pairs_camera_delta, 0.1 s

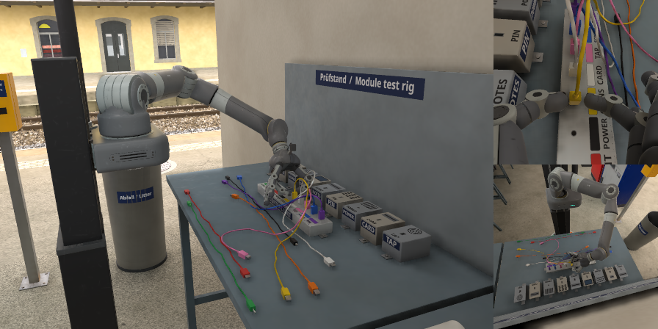R 168 104 1389, 22 85 -49, -95 7 -30, 20, tips 0 -23 156, 30 98 175, 0 21 160, -30 97 175. Base. Camera 554, -3 -96 -28

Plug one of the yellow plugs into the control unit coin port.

position x=-4 y=-24 z=+7 rotation rx=+3.9 ry=+0.6 rz=-2.5 grip=+10 thumb thumb_x=+0 thumb_y=-5 thumb_z=+1 index index_x=+0 index_y=+17 index_z=-10 middle middle_x=+0 middle_y=+5 middle_z=+0 ring ring_x=+0 ring_y=+18 ring_z=-11
